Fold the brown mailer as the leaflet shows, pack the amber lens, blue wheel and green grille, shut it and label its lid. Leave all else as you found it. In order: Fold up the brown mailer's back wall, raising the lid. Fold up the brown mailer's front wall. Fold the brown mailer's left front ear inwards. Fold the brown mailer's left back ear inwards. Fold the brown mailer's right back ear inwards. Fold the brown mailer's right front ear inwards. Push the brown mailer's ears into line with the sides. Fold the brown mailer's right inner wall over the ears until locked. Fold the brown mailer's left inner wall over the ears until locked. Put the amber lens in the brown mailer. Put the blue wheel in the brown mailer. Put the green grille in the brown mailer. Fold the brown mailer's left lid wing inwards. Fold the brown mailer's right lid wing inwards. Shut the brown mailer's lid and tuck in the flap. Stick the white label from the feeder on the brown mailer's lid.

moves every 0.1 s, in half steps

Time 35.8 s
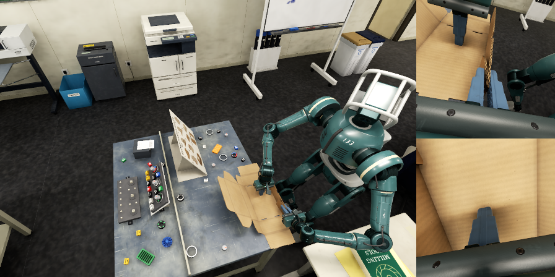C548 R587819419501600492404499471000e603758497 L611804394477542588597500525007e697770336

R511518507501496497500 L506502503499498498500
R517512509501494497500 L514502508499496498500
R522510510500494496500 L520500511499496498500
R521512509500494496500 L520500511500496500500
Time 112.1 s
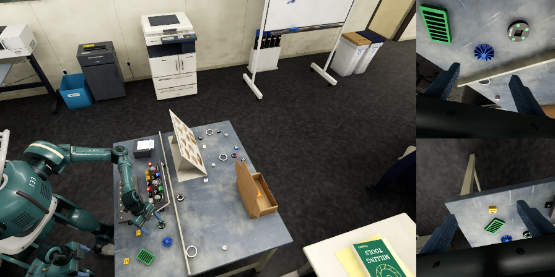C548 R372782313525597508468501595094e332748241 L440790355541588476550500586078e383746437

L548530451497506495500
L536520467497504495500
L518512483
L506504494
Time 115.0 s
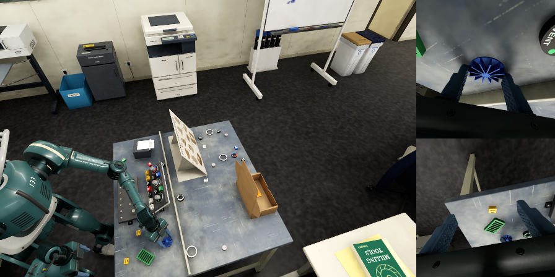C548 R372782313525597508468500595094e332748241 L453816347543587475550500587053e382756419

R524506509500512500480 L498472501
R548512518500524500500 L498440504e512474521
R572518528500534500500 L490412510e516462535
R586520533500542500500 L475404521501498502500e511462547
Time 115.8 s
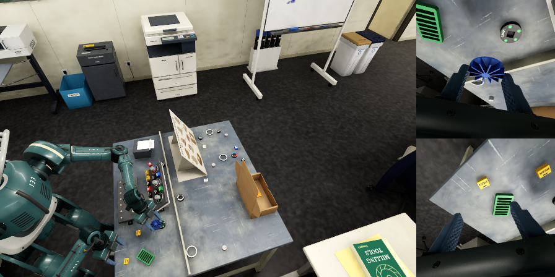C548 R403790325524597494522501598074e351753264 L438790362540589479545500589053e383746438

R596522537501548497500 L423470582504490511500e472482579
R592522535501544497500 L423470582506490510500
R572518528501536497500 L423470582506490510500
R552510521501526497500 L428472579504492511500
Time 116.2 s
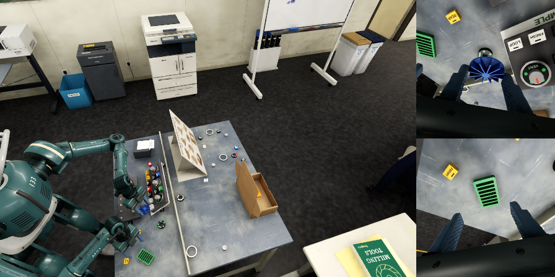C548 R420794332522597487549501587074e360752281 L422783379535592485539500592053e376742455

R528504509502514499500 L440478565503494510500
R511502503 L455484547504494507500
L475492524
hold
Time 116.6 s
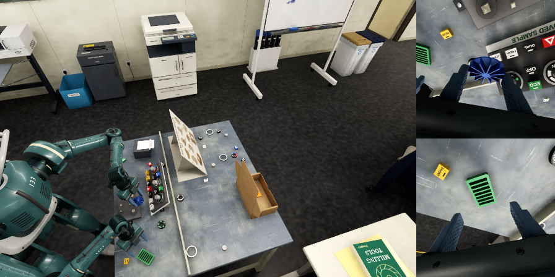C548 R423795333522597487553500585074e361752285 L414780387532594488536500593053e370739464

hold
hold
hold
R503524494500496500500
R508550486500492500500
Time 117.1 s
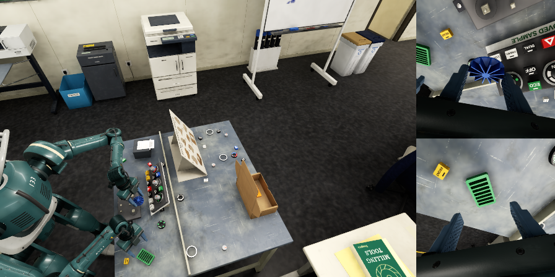C548 R423796333522597487552500586074e361752285 L414780387532594488536500593053e370739464

R510568481500488500500
R511572482500488500500
R508568486500490500500
R508560491499492498500e491514501
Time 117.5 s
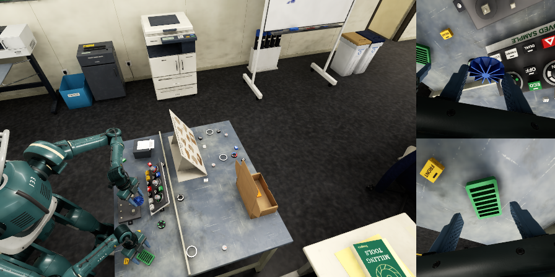C548 R425811329523597489545500589074e358757284 L414780387532594488536500593053e370739464

R506550494e495510503
R504538495
R502522499
hold
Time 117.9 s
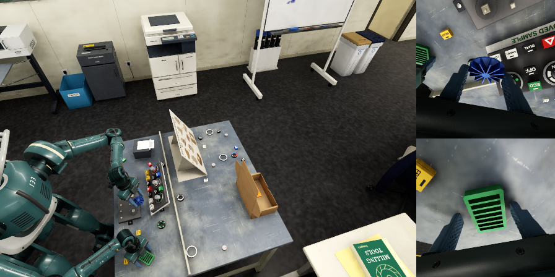C548 R426819328524597489543500590074e357759285 L414780387532594488536500593053e370739464

hold
R500500500500500500470
hold
hold
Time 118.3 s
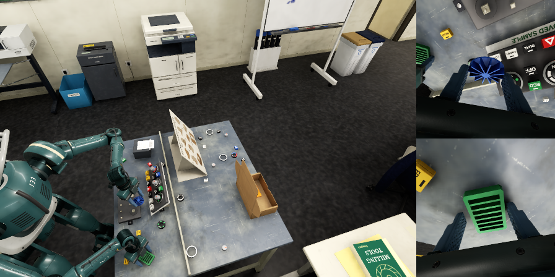C548 R426819328524597489543500590060e357759285 L414780387532594488536500593053e370739464

hold
hold
hold
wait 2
R500472500 L486500524500498504500
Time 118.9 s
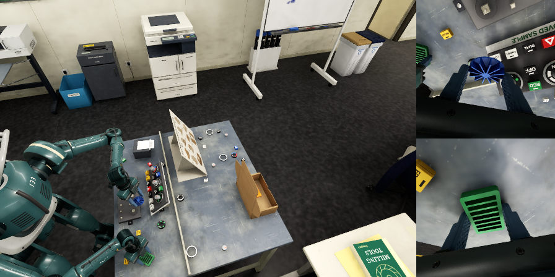C548 R426819328524597489543500590050e357759285 L414780387532594488536500593053e370739464

R497440499 L471498549501494506500
R493410500 L454498573502490508500
R485396497500498500500 L446500587503490510500
R472394479500492496500e500466449 L441500594504488511500
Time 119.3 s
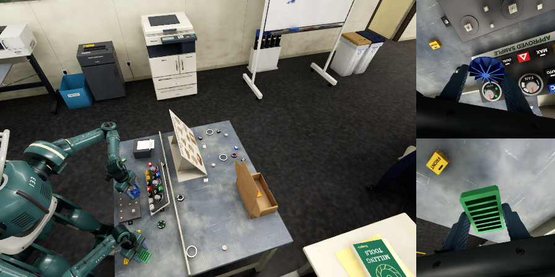C548 R424802328524596489542500591050e358754281 L405780401528596491530500595053e360735475

R458402464499488494500e489468430 L440500595504488511500
R449410451498484492500 L441498594503488512500
R444414447497482490500 L446500589503490512500
R442416444497482490500 L454500573503492510500
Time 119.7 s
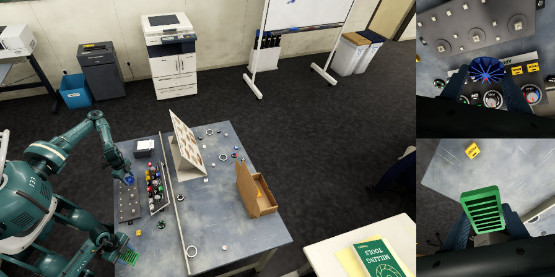C548 R414782319532594491532498595050e354749265 L393780421520598495522501598053e341724486

R442418444497482490500 L467500551504494507500
R445418444497482490500e461464428 L484500528
R445418444497482490500e456444424 L494500510501498502500
R443416445497482490500e450442425
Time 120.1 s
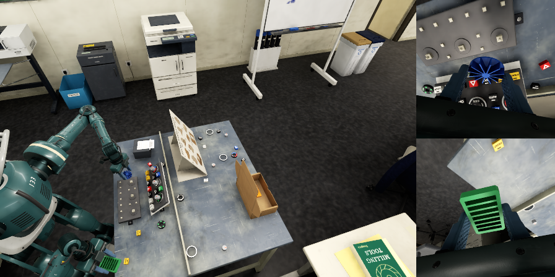C548 R402765307540591493520499598050e346741249 L389780428517598497519500598053e333719489

R442418444497482490500e442452432
R443420445498482489500e438460441
R448422450498482492500
R457436458498486492500
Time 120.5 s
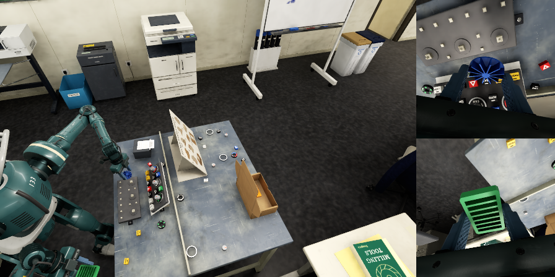C548 R391748295548588498506499600050e333731236 L388780428517598497519500598053e333719489

R469454470499490494500
R484476484
R495492496500498500500
hold
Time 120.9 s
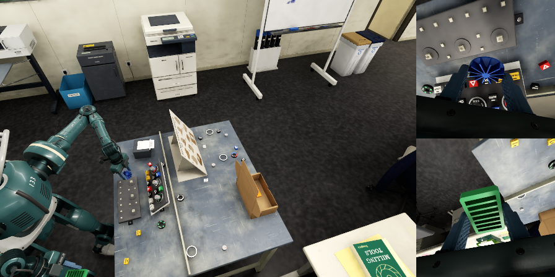C548 R386741291550587499502500600050e328729233 L389780428517598497519500598053e334719489

hold
hold
B498502505
B495507514
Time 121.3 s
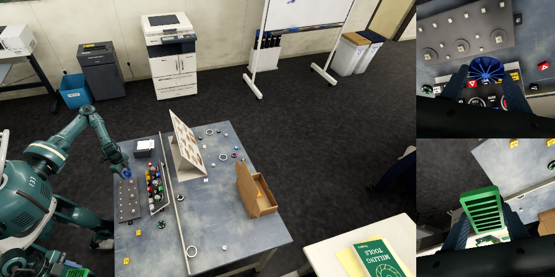C548 R387742292550587500501500600050e328729233 L388780429517598497518500598053e333719489

B492512525
R499498503 B489516534
B486520544
B483523552
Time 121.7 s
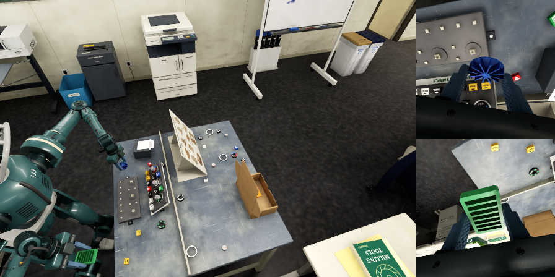C548 R390742311550587505490500599050e337729244 L376780447517598499507500600053e317719500

B480527560
B477530566
B475532573
B474534577
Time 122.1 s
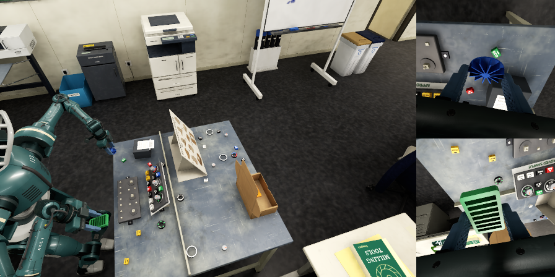C548 R390742346547587515470500595050e351729268 L349780477517598502487500599053e283719515

B473535580
B472536582
B471537583
B472537583
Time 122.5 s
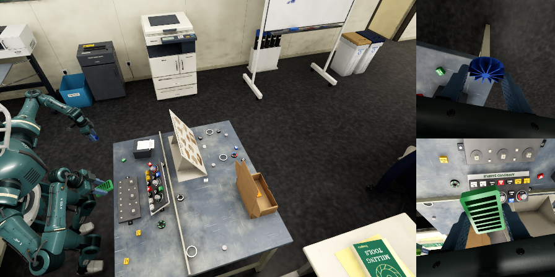C548 R380742387542587526448500585050e361729302 L309780504516598506464500593053e236719526

B472535581
B474533577
B475532572
B478530567
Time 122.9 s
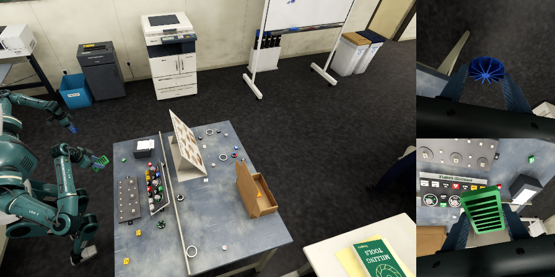C548 R363742422536587535430500572050e364729335 L268780520514598510444500583053e191719525

B480527561
B483524553
B485520544
B489516535
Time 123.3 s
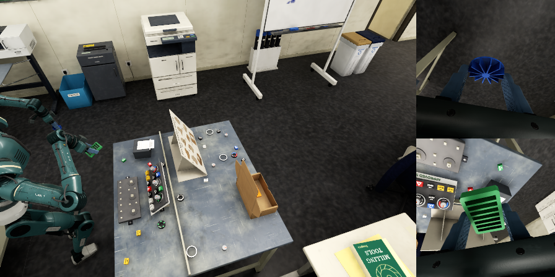C548 R348742443530587540421500561050e361729359 L239780526513598512432500574053e160719518

B492511525
B495507515
hold
B504503502
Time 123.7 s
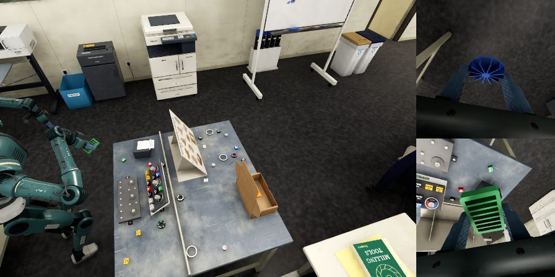C548 R343741447529587541418500558050e359729366 L232780526512598512429500571053e150719515

B510505502
B516510504
B522514506
B528518508
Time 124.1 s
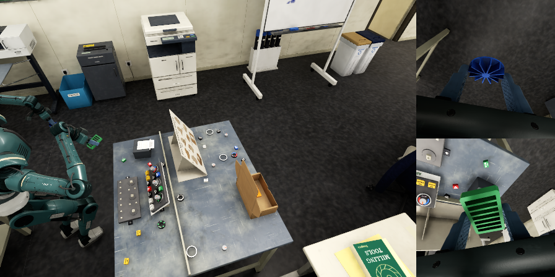C548 R345741457528587541417500556050e361729374 L232780534512598513429500570053e151719521

B533521510
B538524511
B543527512
B547530513
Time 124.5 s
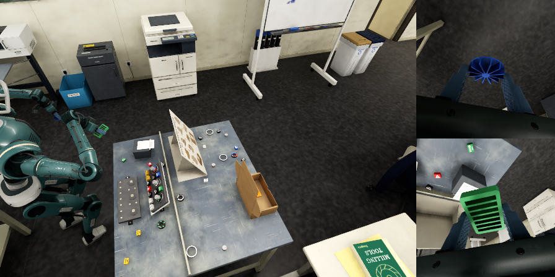C548 R348742480527587542416500554050e366729396 L232780554512598513426500568053e152719536

B550533515
B554535516
B557536516
B559538516
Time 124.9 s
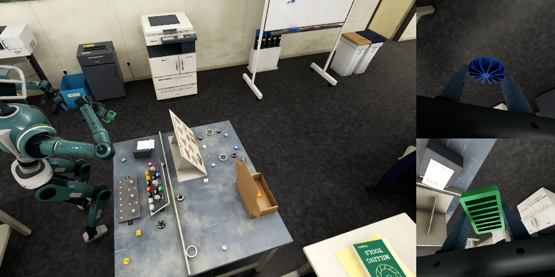C548 R350742512525587543413500550050e372729429 L231780580511598514423500564053e151719559

B560539517
B562540518
B563540518
B563540518
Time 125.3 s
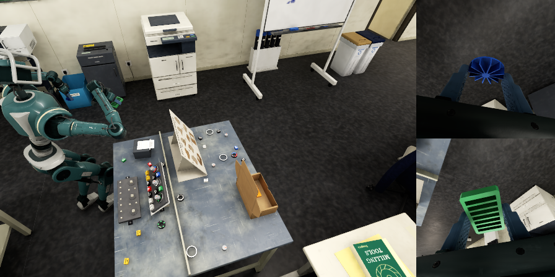C548 R351742549522587545411500545050e377729466 L229780611510598514420500560053e150719585

B562540518
B561540518
B559538517
B557536516
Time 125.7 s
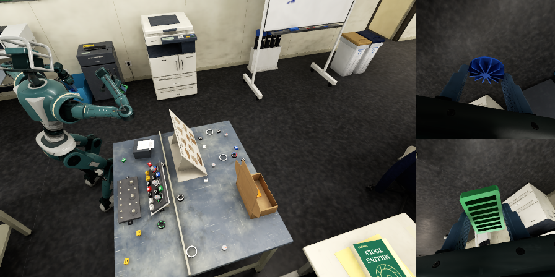C548 R350742585520587546409500540050e380729504 L225780640510598514417500556053e147719610

B554534515
B551533514
B547530513
B543527512
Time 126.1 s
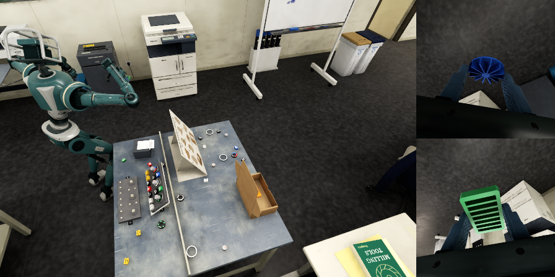C548 R347742614518587546407500537050e382729535 L220780664509598515415500552053e144719632

B538524511
B533521510
B527518508
B522514506
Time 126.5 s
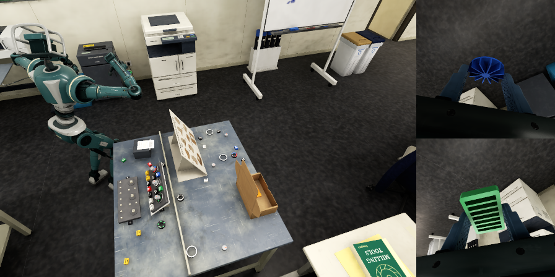C548 R345742632517587547406500534050e382729556 L217780679509598515413500550053e142719646

B516510504
B510506503
hold
B504499498
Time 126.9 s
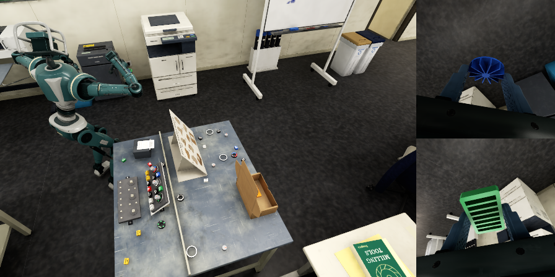C548 R345742637517587547406500534050e381729563 L216780683509598515413500549053e141719650

B509497495
B516495491
B522492487
B529490483
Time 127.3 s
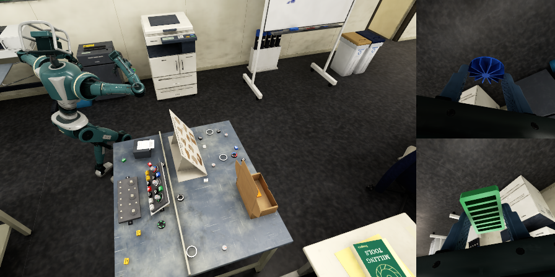C548 R352741639518587547407500536050e386729564 L225780689509598515415500552053e147719657

B535488479
B540486476
B545484473
B550482470
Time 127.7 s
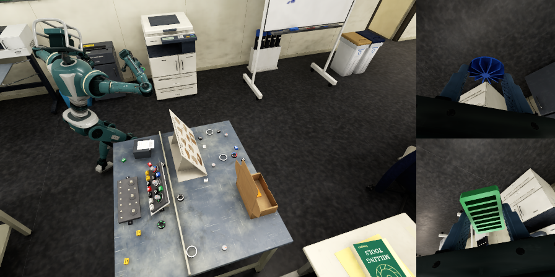C548 R372741643521587545410500543050e399729566 L248780702510598514419500558053e167719675

B555480467
B559478465
B562477463
B565476461
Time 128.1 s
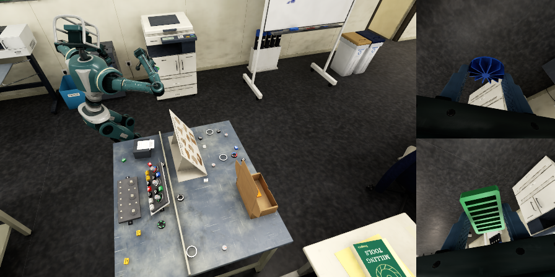C548 R400742647526587543415500552050e418729567 L283780719511598513425500566053e198719699

B567475460
B568474459
B569474458
B570474458
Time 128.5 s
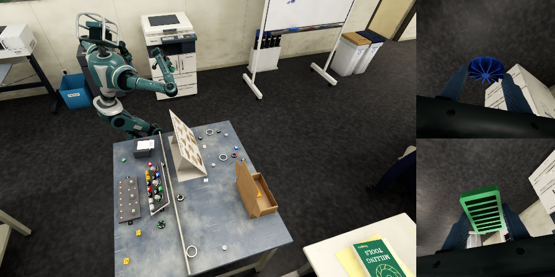C548 R432742647531587539422500562050e440729566 L326780733513598512434500575053e238719724

B570474458
B569474458
B568474459
B566475460
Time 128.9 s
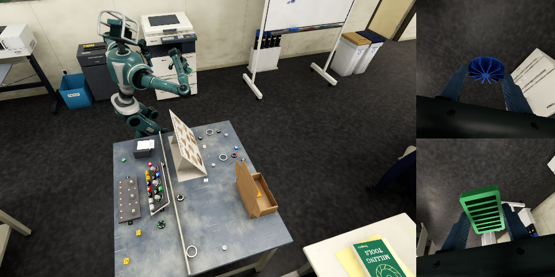C548 R465742644536587535430500571050e463729562 L370780742514598510444500583053e282719743

B563477462
B560478464
B557479466
B552481469
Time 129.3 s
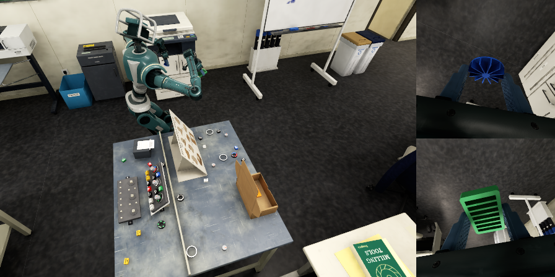C548 R493742638539587531438500578050e482729556 L408780745515599508452500588053e322719756

B548483471
B543485474
B538486478
B532489481
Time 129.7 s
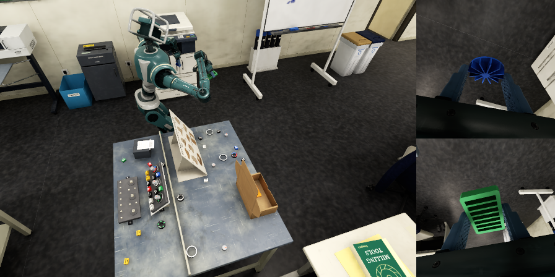C548 R512742632541587528444500583050e496729551 L435780745516599507459500591053e352719762

B525491485
B519494488
B513496493
B506498496
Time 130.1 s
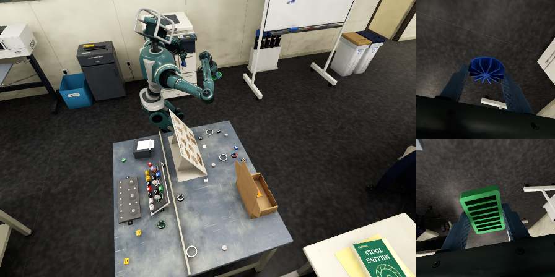C548 R519742629542587527446500584050e502729548 L446780744516598507462500592053e366719765

B503500496
B506504491
B513508483
B521512474
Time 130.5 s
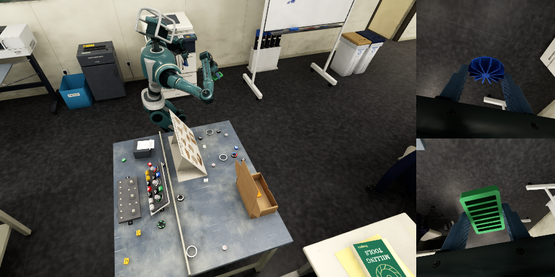C548 R521741628543587525449500586050e502729547 L452780746516598506465500594053e371719768

B528516465
B534519458
B539521450
B544524444
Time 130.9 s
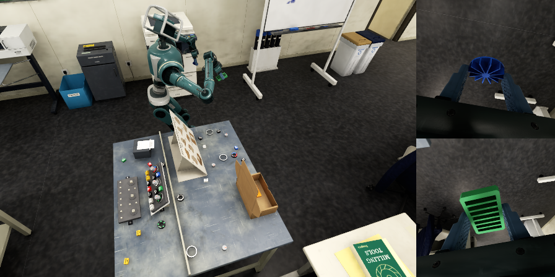C548 R530741625546587520461500592050e501729548 L477780751517598504478500597053e398719783

B549526438
B554529432
B557530427
B560531423
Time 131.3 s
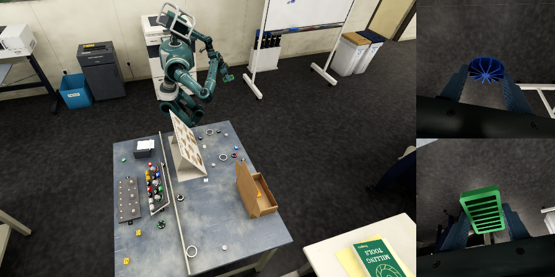C548 R543742619549587510481500598050e499729549 L517780753517598500498500600053e443719799

B563532421
B565533419
B565534418
B566534417
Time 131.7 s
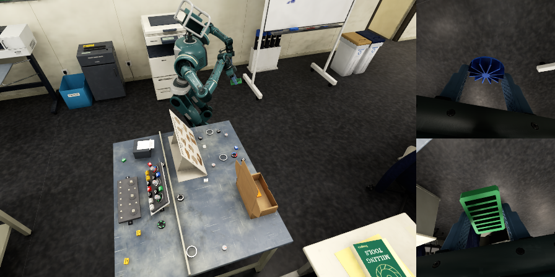C548 R557742608550587498504500600050e497729551 L563780745517598496522500598053e502719807

B565534417
B565533418
B562532421
B560531425
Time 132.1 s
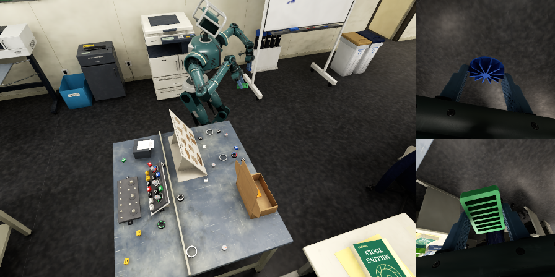C548 R567742595548587486528500596050e495729553 L605780726515599492544500590053e562719801

B556529429
B552528433
B547526439
B543523445
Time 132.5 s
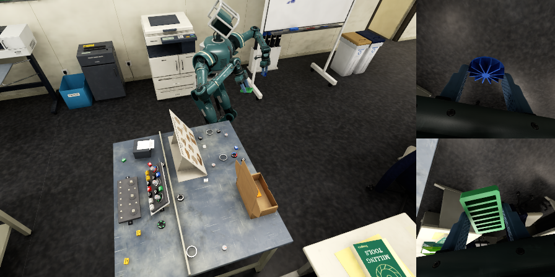C548 R573742582544587477546500589050e494729555 L636780704514599490561500580053e609719785

B537520453
B531518460
B525515467
B519511475
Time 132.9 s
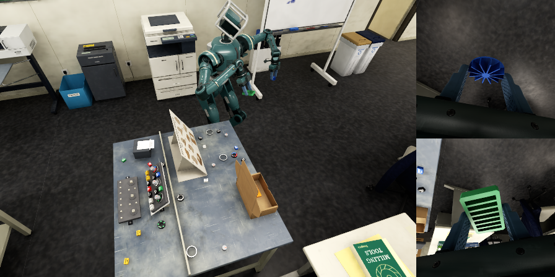C548 R575742574542587472556500583050e494729557 L651780688513598488569500572053e636719770

B512507484
B506503493
B504502498
B508505497
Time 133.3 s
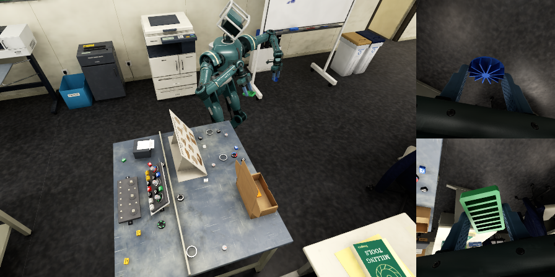C548 R576742572541587471557500582050e494729557 L654780684513598488571500571053e642719766

B515510494
B523514491
B530518488
B537522485
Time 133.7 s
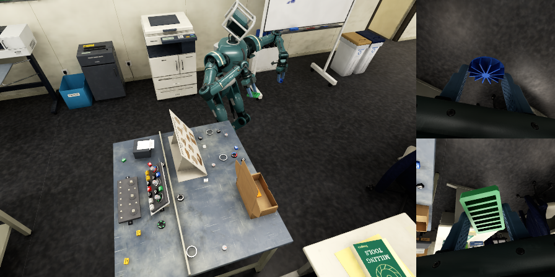C548 R584742568540587470560500580050e501729555 L666780678512598487573500569053e654719761

B542526483
B547529481
B552531479
B556533477
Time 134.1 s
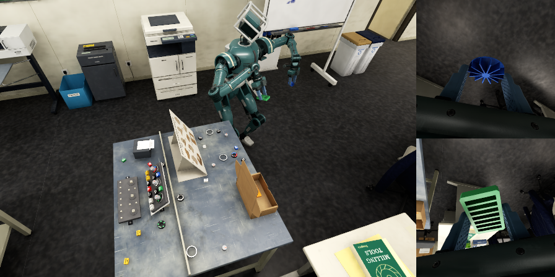C548 R601741560538587468564500577050e516729552 L689780665511598487577500564053e680719748

B559534476
B560536476
B562537475
B563537475
